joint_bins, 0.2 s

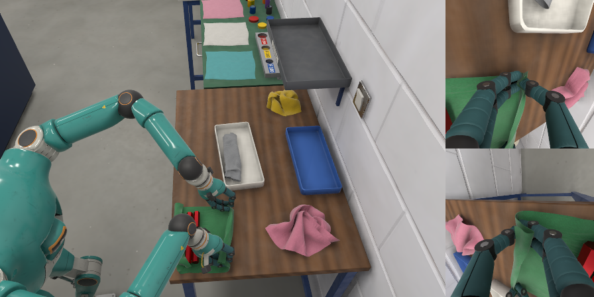R joints 111 51 -72 88 65 -78 -116, 673 -100 28, 49 0 -87, -87 -1 -49, 0, tips 0 -7 146, 12 4 147, -12 6 148. L joints 130 49 -102 82 -98 59 66, 693 96 30, 49 0 -87, 87 -1 49, 0, tips 0 7 147, 12 -5 148, -12 -5 148. Torso joints 368. Base. Camera 641 -573 1045, 4 68 -74, 100 -6 -1

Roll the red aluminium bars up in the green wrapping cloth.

128 125 127 122 126 131 125 0 128 128 128 128 128 128 128 128 128 126 127 128 125 127 126 127 0 128 128 128 128 128 128 128 128 128 128 128 128 128
